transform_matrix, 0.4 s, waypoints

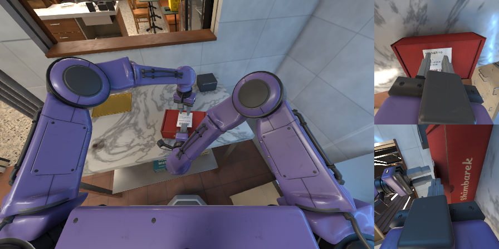R 468 14 97, 96 -8 -26, -26 2 -97, 0. L 560 11 106, 0 0 -100, -34 -94 0, 30. Base. Head 0 55. Camera 123 0 612, 57 0 -82, 0 -100 0
right matrix: -0.081 -0.257 0.963 0.468 -0.997 0.018 -0.079 0.014 0.003 -0.966 -0.258 0.097; gripper: 0.000
left matrix: 0.941 -0.339 -0.002 0.560 -0.339 -0.941 0.000 0.011 -0.002 0.001 -1.000 0.106; gripper: 0.030
base: 0.000 0.000 0.000
head: -0.001 0.961

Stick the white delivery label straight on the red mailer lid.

right matrix: -0.081 -0.258 0.963 0.468 -0.997 0.018 -0.078 0.015 0.003 -0.966 -0.258 0.097; gripper: 0.004
left matrix: 0.941 -0.340 0.000 0.558 -0.340 -0.941 -0.003 0.007 0.001 0.003 -1.000 0.083
